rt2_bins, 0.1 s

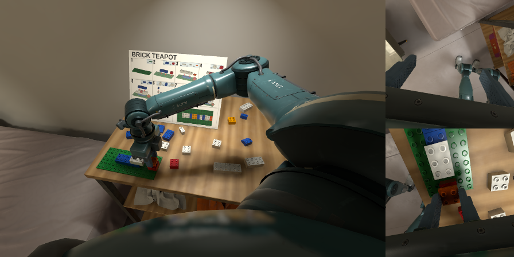R 432 -143 57, 0 0 -100, 63 -78 0, 31. L 452 363 297, 0 0 -100, 0 -100 0, 110. Base. Head -39 46. Camera 92 -51 545, 54 -44 -72, -63 -78 0

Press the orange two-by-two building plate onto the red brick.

0 128 128 126 128 128 128 255 128 128 128 128 128 128 0 128 128 128 128 128
